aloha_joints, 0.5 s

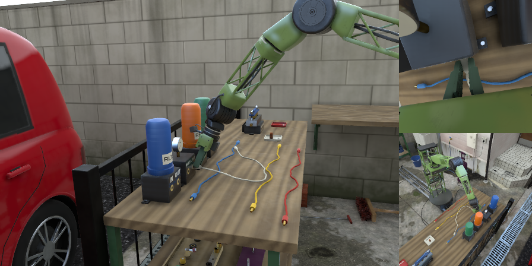R joints -1 64 76 -143 -23 138, 1114 70 42, 35 24 -91, 22 -96 -17, 13. Torso joints 778. Base. Camera 448 1115 492, 51 -83 -24, -85 -52 -3
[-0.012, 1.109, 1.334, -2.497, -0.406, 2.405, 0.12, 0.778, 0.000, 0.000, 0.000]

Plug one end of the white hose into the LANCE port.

[-0.011, 1.107, 1.340, -2.510, -0.414, 2.418, 0.31, 0.778, -0.001, 0.000, -0.001]
